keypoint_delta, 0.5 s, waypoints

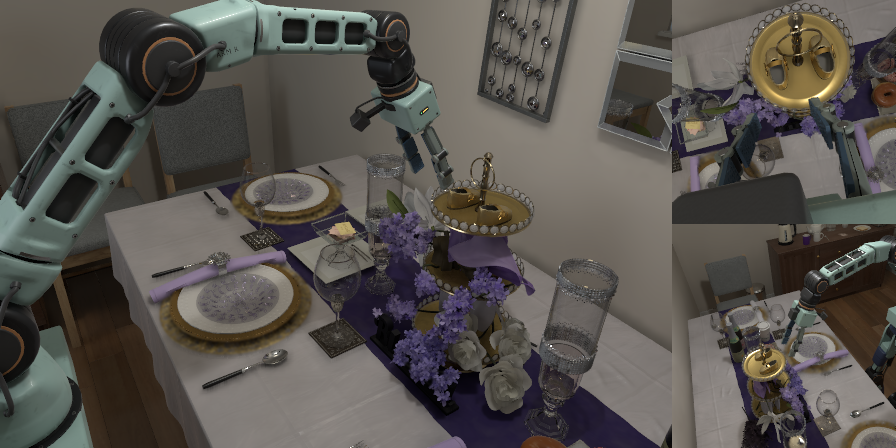R 170 414 916, 38 89 24, 53 1 -85, 69. Camera 875, 0 50 87, 100 0 0

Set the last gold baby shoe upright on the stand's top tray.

R462486477493503506503502486
